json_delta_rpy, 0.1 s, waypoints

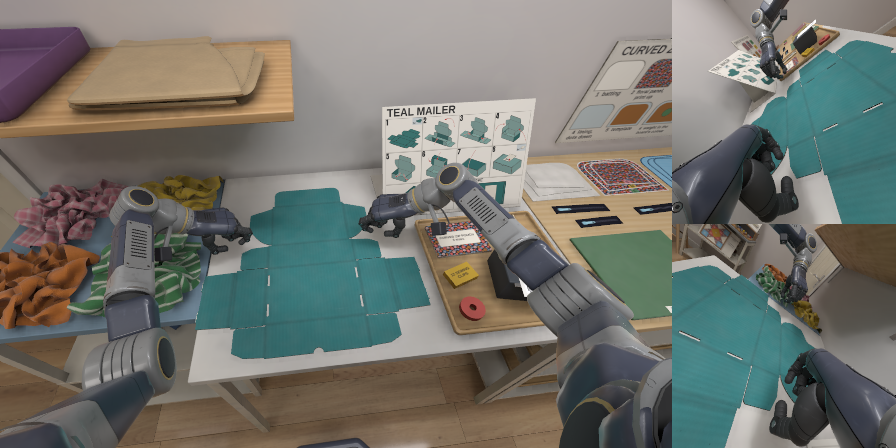R 601 -177 872, 9 14 -99, 26 95 16, 14, tips 17 26 107, 17 68 108, 6 43 74, -10 40 66, -22 39 60. L 602 184 871, 9 -14 -99, -25 96 -16, 14, tips 17 -26 107, 17 -68 108, 6 -43 74, -10 -40 66, -22 -40 59. Base. Head -7 49. Camera 112 -10 1488, 65 -8 -75, -12 -99 0

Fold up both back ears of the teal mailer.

{"right": {"position": {"x": 0.8, "y": 0.4, "z": -0.6}, "rotation": {"roll": -0.1, "pitch": 0.1, "yaw": -0.1}, "thumb": {"thumb_x": 0.1, "thumb_y": -0.1, "thumb_z": 0.0}, "index": {"index_x": -0.2, "index_y": -0.7, "index_z": -0.2}, "middle": {"middle_x": 0.3, "middle_y": 0.1, "middle_z": 0.1}, "ring": {"ring_x": 0.0, "ring_y": 0.0, "ring_z": 0.3}, "little": {"little_x": 0.2, "little_y": -0.3, "little_z": 0.2}}, "left": {"position": {"x": 0.9, "y": 0.6, "z": -1.1}, "rotation": {"roll": 0.0, "pitch": 0.1, "yaw": 0.1}, "thumb": {"thumb_x": 0.1, "thumb_y": 0.1, "thumb_z": 0.0}, "index": {"index_x": -0.2, "index_y": 0.6, "index_z": -0.2}, "middle": {"middle_x": -0.1, "middle_y": 0.2, "middle_z": 0.5}, "ring": {"ring_x": -0.1, "ring_y": 0.2, "ring_z": -0.7}, "little": {"little_x": 0.2, "little_y": 0.0, "little_z": 0.1}}, "base": {"forward": 0.5, "left": 0.6, "turn_left": 0.0}, "head": {"pan": 0.1, "tilt": -0.1}}
